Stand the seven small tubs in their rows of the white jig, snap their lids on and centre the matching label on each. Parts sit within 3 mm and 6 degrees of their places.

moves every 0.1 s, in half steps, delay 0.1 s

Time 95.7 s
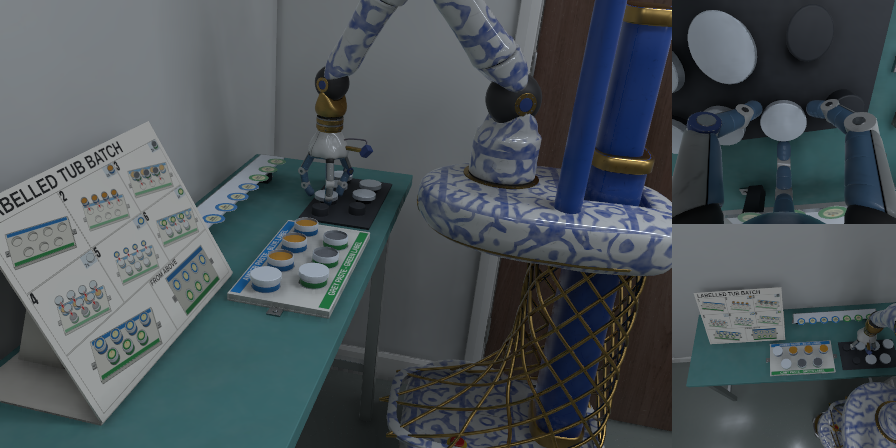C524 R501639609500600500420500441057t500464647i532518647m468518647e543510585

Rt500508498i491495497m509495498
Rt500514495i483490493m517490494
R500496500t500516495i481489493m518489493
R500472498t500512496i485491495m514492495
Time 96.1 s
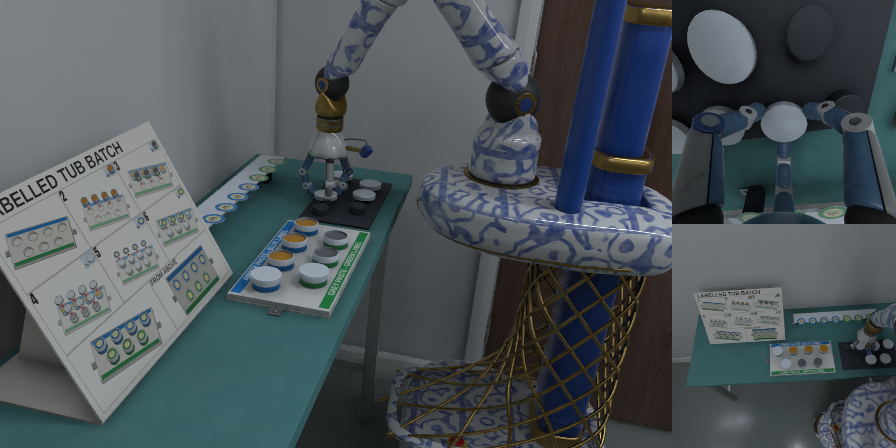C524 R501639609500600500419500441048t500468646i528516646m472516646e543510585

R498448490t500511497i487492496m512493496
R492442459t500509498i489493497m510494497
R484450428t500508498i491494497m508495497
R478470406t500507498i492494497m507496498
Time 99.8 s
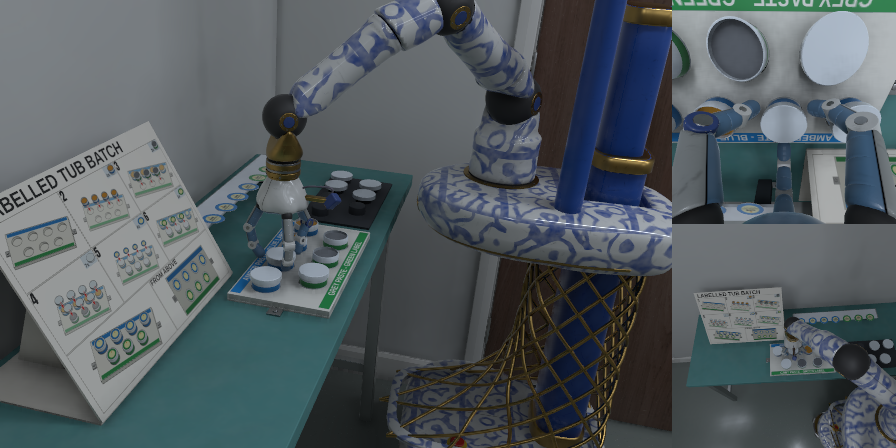C524 R482637523500600500431500428062t500460647i534519646m466519646e546528544

R503468506i501501500m499501500
R510454520
R522458549
R532470573
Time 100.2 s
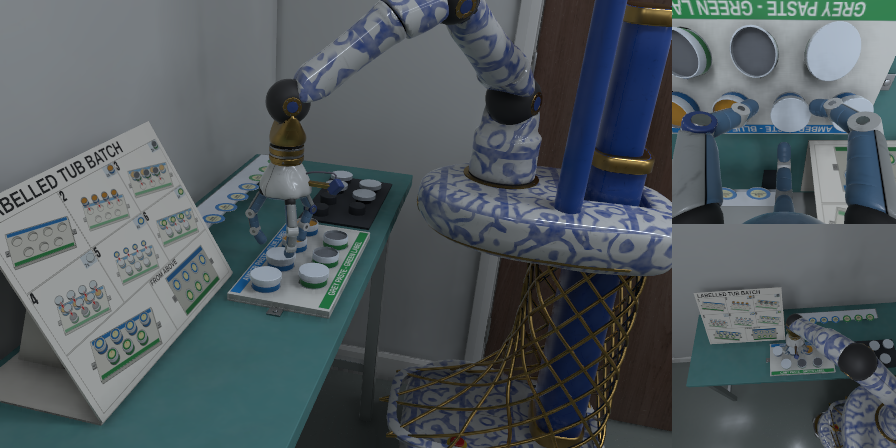C524 R484630526500600500431500428065t500459647i535520646m465520646e549523546

R538486582e525454536
R539498586500502500500e521462533
R539502586502508498500
R539502588502514498500
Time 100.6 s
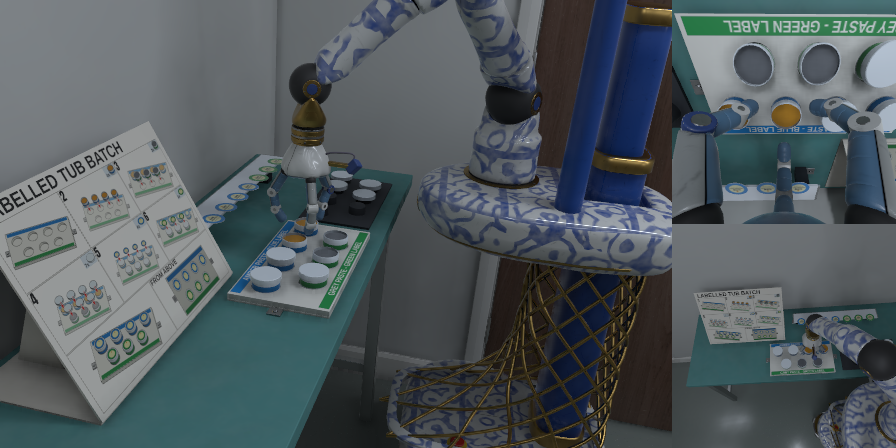C524 R492627544499600499429499429065t500459647i535520646m465520646e554513555

R539502586502522500500
R539502586502528500500
R541502586502530498500
R539502588500532498500
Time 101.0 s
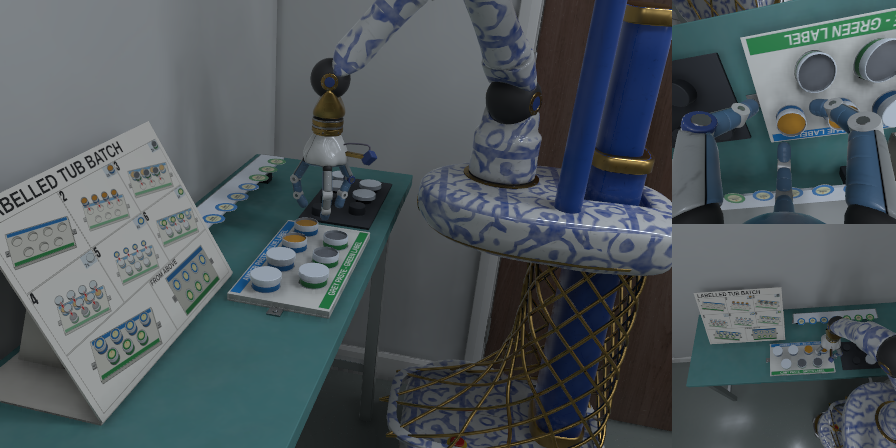C524 R501628564499600500418499443065t500459647i535520646m465520646e557506563

R539502586500532498500
R539502586502534498500e511486526
R539502586502534500500e509488525
R539502586502534500500e505488528
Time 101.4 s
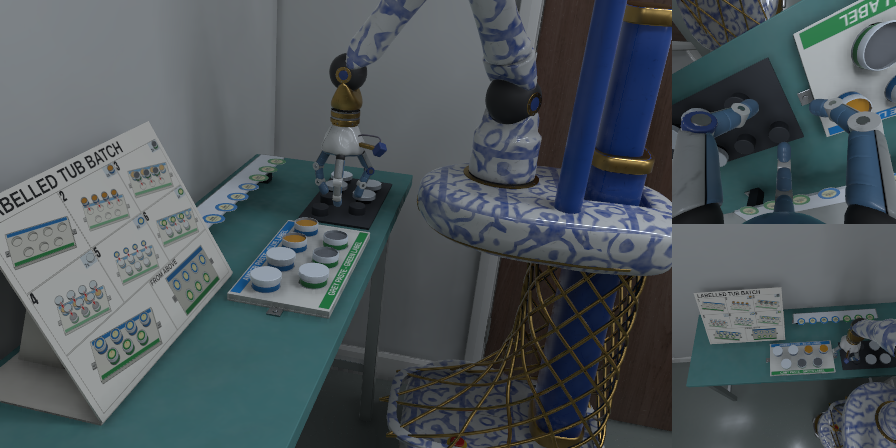C524 R510628583500600499406500466065t500459647i535520646m465520646e560502572

R537502587502534500500e502492530
R537502585502532498500
R538502582502530498500
R534502573500528500500
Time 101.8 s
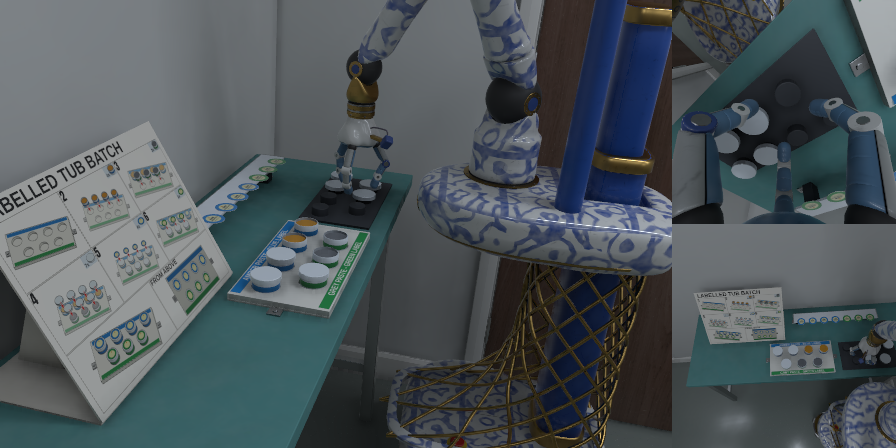C524 R518628603500600500400500490065t500459647i535520646m465520646e561500579

R525502556500524500500
R515500536502518500500
R507500515
hold
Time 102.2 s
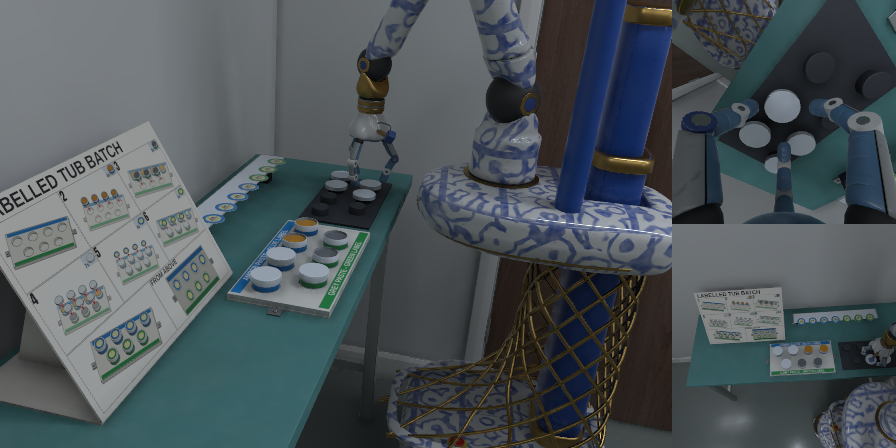C524 R523629613500600500400500506065t500459647i535520646m465520646e560499585

hold
R498518500
R500536500
R500538500
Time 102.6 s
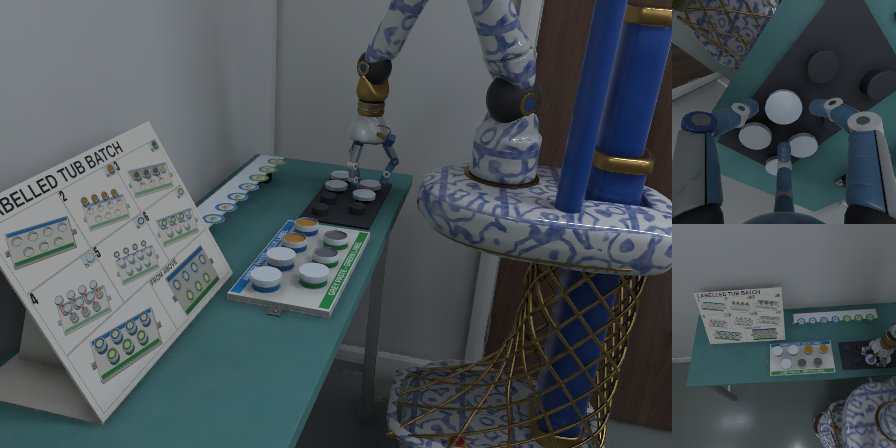C524 R523632613500600500400500506065t500459647i535520646m465520646e559500585

R500532500
R500524500
R500516500t500503500i498499500m502499500
R500508500t500505500i496498500m504498500
